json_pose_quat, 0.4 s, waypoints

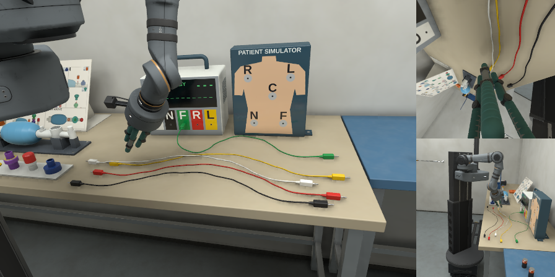R 294 203 76, -20 63 -75, 23 -71 -66, 26. Base. Camera 128 -581 432, 43 79 -43, 86 -51 -8
{"arm": {"position": [0.294, 0.203, 0.076], "rotation": [0.349, -0.924, -0.146, 0.052], "gripper": 0.026}, "base": [0.000, 0.000, 0.000]}

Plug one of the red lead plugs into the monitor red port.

{"arm": {"position": [0.213, 0.191, 0.053], "rotation": [0.363, -0.859, -0.331, 0.141]}}
